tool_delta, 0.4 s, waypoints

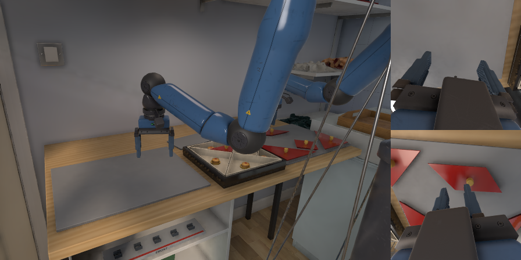R 378 367 1168, 0 100 -1, 71 0 71, 32. L -123 352 758, 0 100 0, 99 0 13, 94. Base. Camera 438, 1 33 94, 100 -3 0

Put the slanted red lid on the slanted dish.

R501532519500500484500 L500500500499500500500 B500500500
